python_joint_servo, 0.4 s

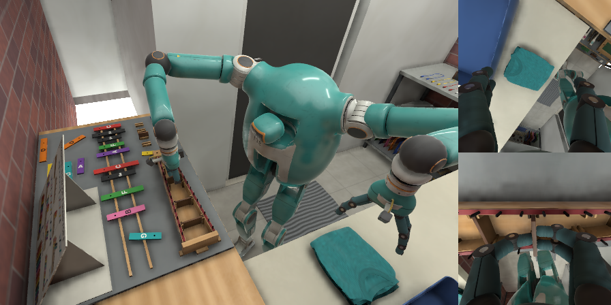R joints 89 65 -90 106 -83 72 -7, 418 -217 896, -8 2 -100, -43 -90 2, 1, tips 0 -10 128, 12 8 130, -12 8 130. L joints -25 118 45 108 -62 91 -61, 339 403 1114, 0 0 -100, 0 -100 0, 126, tips 0 75 145, 12 -74 147, -12 -74 147. Torso joints 486. Base. Camera 872 348 1646, -62 -44 -65, -63 77 8
right.servo_j([1.548, 1.133, -1.578, 1.856, -1.454, 1.262, -0.123])
right.gripper.move(0.001)
right.move_thumb(0.000, -0.010, 0.128)
right.move_index(0.012, 0.008, 0.130)
right.move_middle(-0.012, 0.008, 0.130)
left.servo_j([-0.442, 2.059, 0.784, 1.877, -1.088, 1.585, -1.070])
left.gripper.move(0.126)
left.move_thumb(0.000, 0.075, 0.145)
left.move_index(0.012, -0.074, 0.147)
left.move_middle(-0.012, -0.074, 0.147)
torso.move(0.486)
base.move(0.000, 0.000, 0.000)

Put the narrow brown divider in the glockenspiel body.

right.servo_j([1.549, 1.136, -1.602, 1.934, -1.576, 1.230, -0.014])
right.gripper.move(0.000)
right.move_thumb(0.000, 0.000, 0.122)
right.move_index(0.012, 0.001, 0.126)
right.move_middle(-0.012, 0.001, 0.125)
